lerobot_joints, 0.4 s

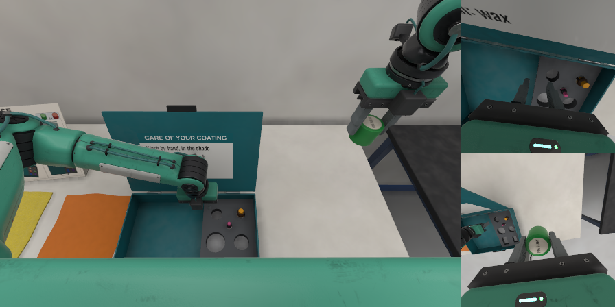R joints 131 62 -118 130 -70 85 -117, 421 -274 465, 0 0 -100, 0 -100 0, 47. L joints 71 31 -111 117 60 -72 94, 399 94 115, 0 0 -100, 0 -100 0, 37. Torso joints 809. Base. Head 0 54. Camera 128 -1 790, 58 0 -82, 0 -100 0
{"right_j1.pos": 131.3, "right_j2.pos": 61.7, "right_j3.pos": -118.1, "right_j4.pos": 130.1, "right_j5.pos": -70.2, "right_j6.pos": 85.2, "right_j7.pos": -117.0, "right_grip.pos": 42, "left_j1.pos": 71.1, "left_j2.pos": 31.5, "left_j3.pos": -110.6, "left_j4.pos": 117.3, "left_j5.pos": 60.1, "left_j6.pos": -72.0, "left_j7.pos": 93.6, "left_grip.pos": 33, "t1.pos": 809.0, "forward.pos": 0.0, "left.pos": 0.0, "turn_left.pos": 0.0, "pan.pos": -0.1, "tilt.pos": 54.5}

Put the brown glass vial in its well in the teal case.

{"right_j1.pos": 131.3, "right_j2.pos": 61.7, "right_j3.pos": -118.1, "right_j4.pos": 130.1, "right_j5.pos": -70.2, "right_j6.pos": 85.2, "right_j7.pos": -117.0, "right_grip.pos": 35, "left_j1.pos": 73.7, "left_j2.pos": 47.1, "left_j3.pos": -114.1, "left_j4.pos": 122.0, "left_j5.pos": 59.2, "left_j6.pos": -67.1, "left_j7.pos": 83.7, "left_grip.pos": 33, "t1.pos": 808.4, "forward.pos": 0.0, "left.pos": -0.2, "turn_left.pos": 0.0, "pan.pos": -0.1, "tilt.pos": 54.5}
